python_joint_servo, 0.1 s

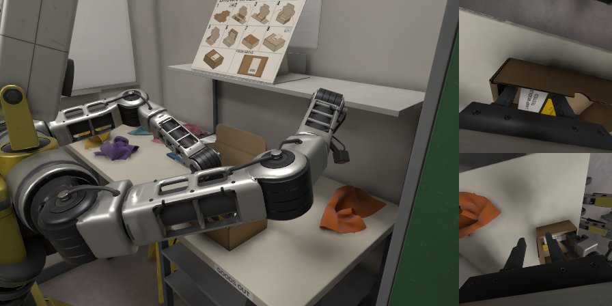R joints 106 43 -95 68 112 -95 -64, 532 -261 178, -4 24 -97, -100 -2 3, 40. L joints 101 -9 -108 83 87 -72 94, 423 -117 33, 28 0 -96, -1 100 0, 62. Torso joints 316. Base. Camera -61 -666 550, 62 68 -39, 74 -68 0
right.servo_j([1.844, 0.752, -1.663, 1.178, 1.957, -1.662, -1.123])
right.gripper.move(0.040)
left.servo_j([1.764, -0.155, -1.891, 1.453, 1.519, -1.256, 1.637])
left.gripper.move(0.062)
torso.move(0.316)
base.move(0.000, 0.000, 0.000)

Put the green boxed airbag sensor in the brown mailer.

right.servo_j([1.844, 0.750, -1.663, 1.177, 1.956, -1.662, -1.122])
left.servo_j([1.840, -0.078, -1.823, 1.529, 1.563, -1.318, 1.608])
left.gripper.move(0.073)
